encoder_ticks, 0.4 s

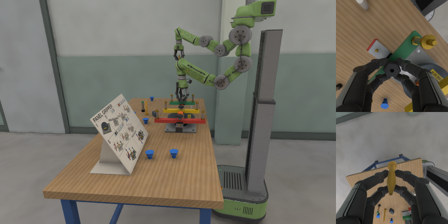R joints 26 49 55 9 121 147 -81, 604 -452 368, 0 0 -100, -100 7 0, 11, tips 19 -13 147, 18 13 147, -18 6 144, -18 -6 144. L joints -12 -9 42 82 114 156 82, 463 117 138, -1 -1 -100, -74 68 0, 15, tips 20 15 146, 18 -16 146, -18 -9 145, -18 12 145. Torso joints 842. Base. Camera 171 1609 572, 25 -91 -33, -97 -25 -2
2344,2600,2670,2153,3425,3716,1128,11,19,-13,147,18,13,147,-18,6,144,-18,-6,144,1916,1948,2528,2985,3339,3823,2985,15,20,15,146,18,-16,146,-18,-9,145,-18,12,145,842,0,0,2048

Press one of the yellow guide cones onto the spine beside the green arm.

2344,2594,2680,2151,3422,3719,1126,0,19,-4,143,19,0,141,-18,1,142,-18,0,142,1915,1881,2650,2901,3408,3737,2426,1,18,-9,133,18,20,126,-18,18,128,-18,-16,129,842,0,0,2048
